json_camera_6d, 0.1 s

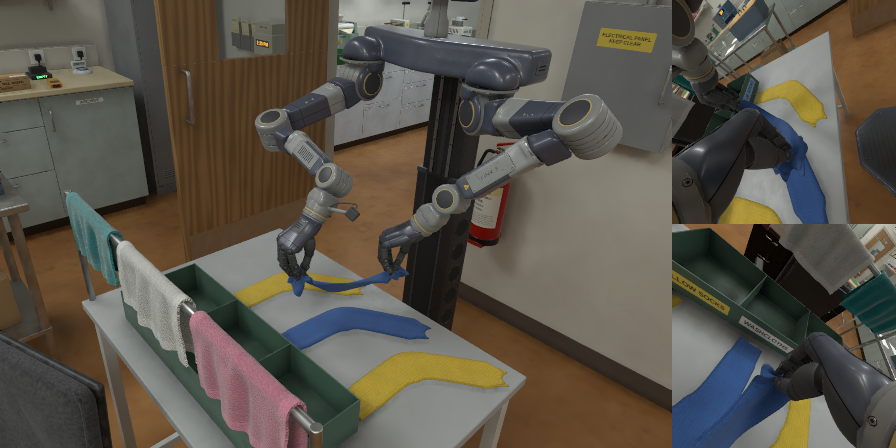R -90 118 1180, -4 88 47, -77 27 -57, 0, tips 15 36 125, 19 51 126, 3 49 125, -13 47 121, -27 49 110. L 142 102 1229, -4 88 47, 95 17 -25, 0, tips 13 -41 126, 17 -54 126, 3 -51 127, -12 -47 122, -28 -49 109. Base. Camera 794, 4 -89 -46
{"right": {"position": [-0.090, 0.118, 1.180], "rotation": [0.632, 0.381, -0.675, -0.774, 0.270, -0.572], "gripper": 0.000, "thumb": [0.015, 0.036, 0.125], "index": [0.019, 0.051, 0.126], "middle": [0.003, 0.049, 0.125], "ring": [-0.013, 0.047, 0.121], "little": [-0.027, 0.049, 0.110]}, "left": {"position": [0.142, 0.102, 1.229], "rotation": [0.300, -0.434, 0.849, 0.953, 0.171, -0.250], "gripper": 0.000, "thumb": [0.013, -0.041, 0.126], "index": [0.017, -0.054, 0.126], "middle": [0.003, -0.051, 0.127], "ring": [-0.012, -0.047, 0.122], "little": [-0.028, -0.049, 0.109]}, "base": [0.000, 0.000, 0.000]}

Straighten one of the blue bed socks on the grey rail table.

{"right": {"position": [-0.085, 0.120, 1.177], "rotation": [0.632, 0.378, -0.676, -0.774, 0.270, -0.573], "gripper": 0.000, "thumb": [0.017, 0.061, 0.115], "index": [0.019, 0.036, 0.119], "middle": [0.004, 0.043, 0.123], "ring": [-0.013, 0.047, 0.121], "little": [-0.027, 0.049, 0.109]}, "left": {"position": [0.147, 0.105, 1.226], "rotation": [0.301, -0.433, 0.850, 0.953, 0.169, -0.251], "gripper": 0.000, "thumb": [0.018, -0.069, 0.115], "index": [0.019, -0.037, 0.120], "middle": [0.005, -0.041, 0.122], "ring": [-0.012, -0.048, 0.122], "little": [-0.028, -0.049, 0.109]}, "base": [0.000, 0.000, 0.000]}
